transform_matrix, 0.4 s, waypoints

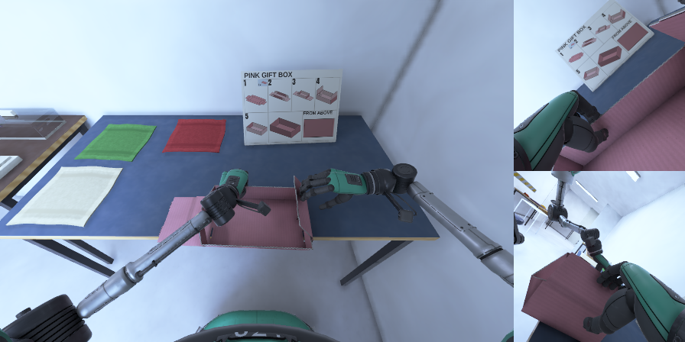R 414 -162 110, 2 61 -79, 3 79 61, 65, tips 15 6 125, 21 86 125, 4 87 126, -13 88 121, -27 89 109. L 499 46 54, 34 -4 -94, -92 17 -35, 0, tips 15 -36 124, 22 -51 126, 5 -49 122, -12 -47 120, -27 -50 109. Base. Head 0 44. Camera 111 -1 575, 67 0 -74, 0 -100 0
right matrix: -0.999 0.029 0.022 0.414 0.036 0.791 0.611 -0.162 0.000 0.612 -0.791 0.110; gripper: 0.065; thumb: 0.015 0.006 0.125; index: 0.021 0.086 0.125; middle: 0.004 0.087 0.126; ring: -0.013 0.088 0.121; little: -0.027 0.089 0.109
left matrix: -0.170 -0.924 0.343 0.499 -0.985 0.165 -0.044 0.046 -0.016 -0.345 -0.938 0.054; gripper: 0.000; thumb: 0.015 -0.036 0.124; index: 0.022 -0.051 0.126; middle: 0.005 -0.049 0.122; ring: -0.012 -0.047 0.120; little: -0.027 -0.050 0.109
base: 0.000 0.000 0.000
head: 0.000 0.769

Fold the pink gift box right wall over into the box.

right matrix: -0.999 0.030 0.022 0.408 0.038 0.830 0.557 -0.137 -0.002 0.558 -0.830 0.089; gripper: 0.068; thumb: 0.015 0.006 0.124; index: 0.021 0.088 0.125; middle: 0.005 0.088 0.126; little: -0.028 0.090 0.108
left matrix: -0.169 -0.923 0.346 0.498 -0.985 0.164 -0.044 0.046 -0.016 -0.349 -0.937 0.050; thumb: 0.015 -0.050 0.120; index: 0.021 -0.041 0.122; middle: 0.005 -0.044 0.119; ring: -0.011 -0.041 0.117
head: 0.003 0.767
